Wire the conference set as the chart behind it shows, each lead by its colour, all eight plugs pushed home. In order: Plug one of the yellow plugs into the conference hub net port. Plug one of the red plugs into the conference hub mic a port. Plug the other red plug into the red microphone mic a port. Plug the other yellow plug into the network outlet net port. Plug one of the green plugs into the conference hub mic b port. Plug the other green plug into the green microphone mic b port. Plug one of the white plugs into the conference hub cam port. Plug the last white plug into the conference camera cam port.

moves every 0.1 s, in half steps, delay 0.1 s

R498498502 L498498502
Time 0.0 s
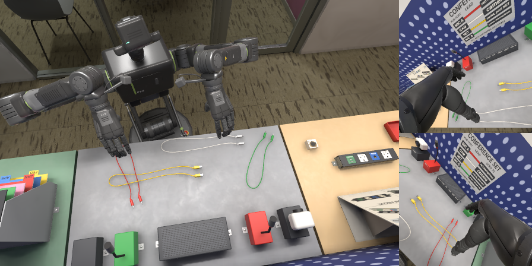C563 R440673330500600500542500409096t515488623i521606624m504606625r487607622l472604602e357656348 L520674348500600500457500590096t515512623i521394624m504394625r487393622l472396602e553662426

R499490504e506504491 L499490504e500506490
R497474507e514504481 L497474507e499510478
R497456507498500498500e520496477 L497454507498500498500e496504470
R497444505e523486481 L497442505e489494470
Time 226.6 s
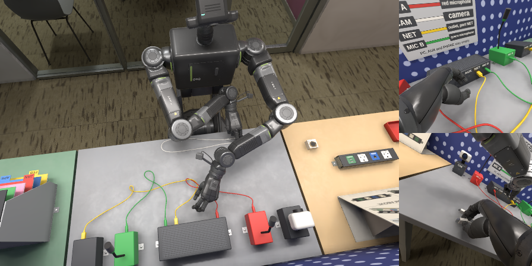C563 R558754375521595478511476404005t514551619i522568627m503573630r491533568l481534560e486714359 L505740291450584478501526596023t517453622i521415626m503415625r491467567l481466560e594698370

hold
hold
Rt502485506i500513500m500511500
Rt504477507m500514500
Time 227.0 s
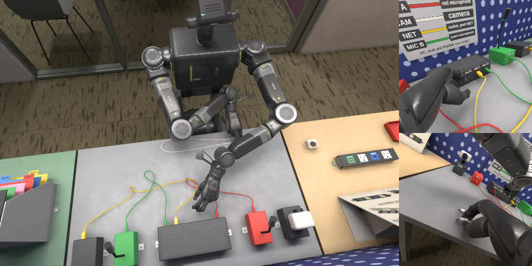C563 R558754375521595478511476404004t514551619i522569627m503573630r491533568l481534560e486714359 L505740291450584478501526596023t517453622i521415626m503415625r491467567l481466560e594698370

Rt505470508i499513500m500515500
Rt501487503i500509499m499512500
Rt499489503i501502500m500499500
Rt496493501i501499500m500493501
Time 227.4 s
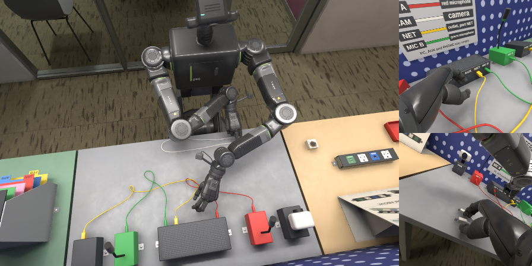C563 R557754375521596479511476403031t517541624i521584626m502589630r491533568l481534560e485714359 L505740291450584478501526596023t517453622i521415626m503415625r491467567l481466560e594698370

Rt494497500m500491501
Rt493497500i500498500m500495500
hold
Rt496496501m500497499
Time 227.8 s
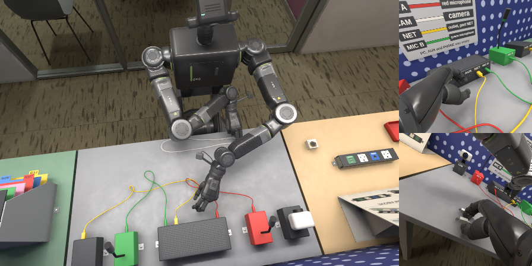C563 R558755376521596479511477403024t514542622i522582627m502581630r491533568l481534560e485714359 L505740292450584478501526596023t517453622i521415626m503415625r491467567l481466560e594698370

Rt499496501m500495499
Rt501495501m500494500
Rt503495501
R497496503t505495501e498506502
R497480503t506496501m500497501
R498464502t500498500m500503500e509474492
R498452500m500506498e515444485
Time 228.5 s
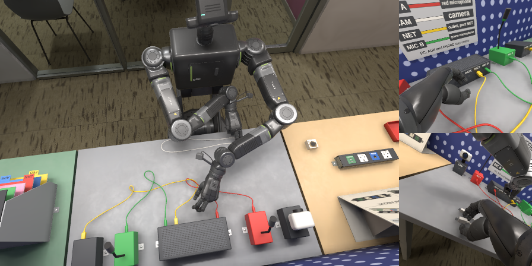C563 R557754376520596480511477403026t518538623i522581627m503576630r491533568l481534560e485715359 L505740291450584478501526596023t517453622i521415626m503415625r491467567l481466560e594698370

R498460502t497500500i499501499m501507497e516446486
Rm501505497e509470494
Rm501502497
hold
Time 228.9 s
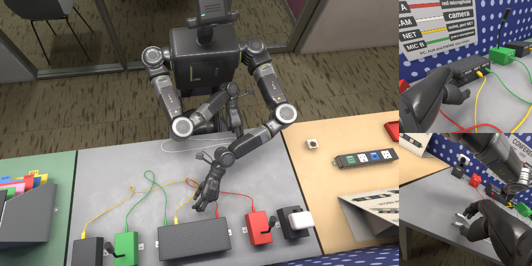C563 R557747376520596480511477403030t516538623i521582626m503583628r491533568l481534560e488706357 L505740291450584478501526596023t517453622i521415626m503415625r491467567l481466560e594698370

hold
Rt500508500i500499500m500499499
hold
hold
hold
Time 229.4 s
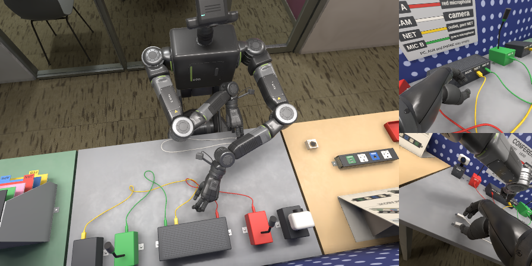C563 R557747376520596480511477403024t516543623i521582626m504582625r491533568l481534560e488706357 L505740291450584478501526596023t517453622i521415626m503415625r491467567l481466560e594698370

hold
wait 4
R498502500500492500500e485510497
R498508498498482500500e471520496
R495512497498476500500e458528495
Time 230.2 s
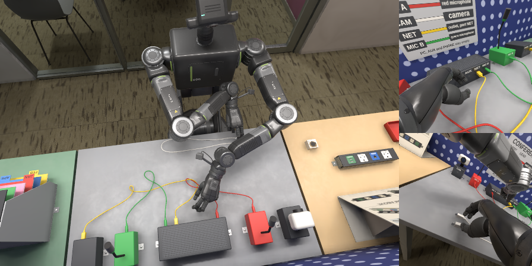C563 R557747376521596480512477403022t516545623i521581626m504582625r491533568l481534560e487707356 L505740291450584478501526596023t517453622i521415626m503415625r491467567l481466560e594698370

R495514497500478500500e458530497
R495522497500486500500e467532501
R498530498e482520502
R498530500e494508501
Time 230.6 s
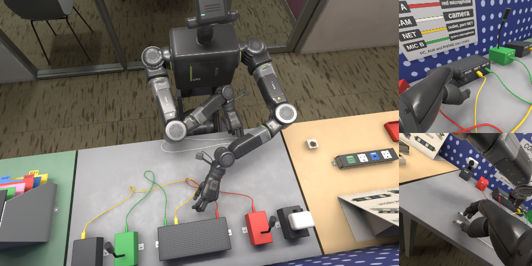C563 R557750375523596483525477406022t516545623i521581626m504582625r491533568l481534560e480712356 L505740291450584478501526596023t517453622i521415626m503415625r491467567l481466560e594698370

R500518502e500498498
R498508502
hold
R498500500t501499499
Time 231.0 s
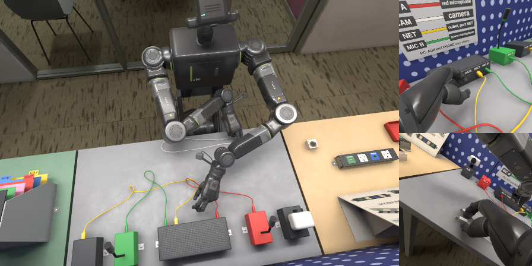C563 R557755375523596482526477406021t516546623i521581626m504582625r491533568l481534560e479713356 L505740291450584478501526596023t517453622i521415626m503415625r491467567l481466560e594698370

Rt500498499
Rt500497499
Rt500499498
Rt500502499
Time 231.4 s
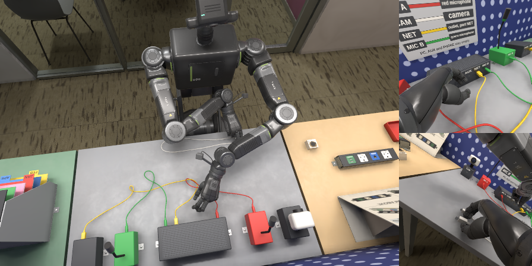C563 R557755375523596482526477406022t516544621i521581626m504582625r491533568l481534560e479713356 L505740291450584478501526596023t517453622i521415626m503415625r491467567l481466560e594698370

R498496502t500501501
hold
R500496502
hold
hold
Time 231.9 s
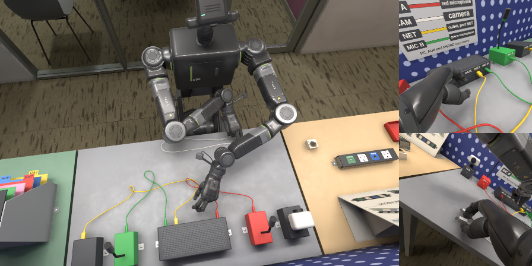C563 R557755375523596482526477406022t516545622i521581626m504582625r491533568l481534560e479713356 L505740291450584478501526596023t517453622i521415626m503415625r491467567l481466560e594698370

hold
Rt501508497i500487500m500489501
Ri500488500m499492503
Ri500488500m500491502
Rt501503498i500488499m500489500
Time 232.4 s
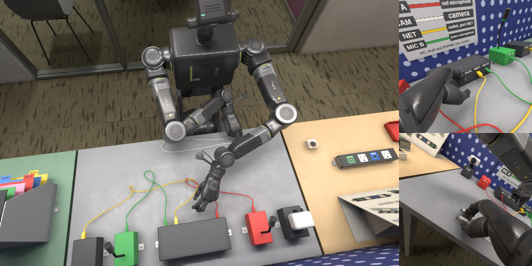C563 R557755375523596482526477406009t517550620i521572626m504575626r491533568l481534560e479713356 L505740291450584478501526596023t517453622i521415626m503415625r491467567l481466560e594698370

Rt502505497i500488499m501487498
Rt503507496i500487498m500487498
Rt502511494i499486497m501487497
Rt502516492m500486496
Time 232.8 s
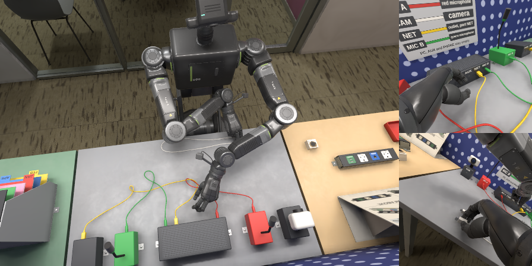C563 R557754375523596482526476406004t518548621i522568627m504567627r491533568l481534560e479713356 L505740291450584478501526596023t517453622i521415626m503415625r491467567l481466560e594698370

R498500502t501520490m501485494
Rt500523488m501484492
hold
hold
